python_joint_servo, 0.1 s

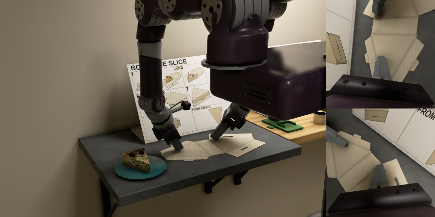R joints -6 62 50 69 144 37 -6, 468 -65 20, 45 41 -79, 72 -69 6, 0. L joints 2 83 3 91 -73 -31 145, 466 91 19, 20 -49 -85, -92 20 -33, 0. Torso joints 920. Base. Camera -523 661 522, 84 -44 -31, -48 -88 -5
right.servo_j([-0.109, 1.082, 0.865, 1.196, 2.519, 0.653, -0.096])
right.gripper.move(0.000)
left.servo_j([0.032, 1.453, 0.058, 1.596, -1.273, -0.548, 2.533])
left.gripper.move(0.000)
torso.move(0.920)
base.move(0.000, 0.000, 0.000)

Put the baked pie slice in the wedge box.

right.servo_j([-0.109, 1.085, 0.860, 1.194, 2.515, 0.649, -0.091])
left.servo_j([0.031, 1.494, 0.011, 1.539, -1.424, -0.537, 2.638])
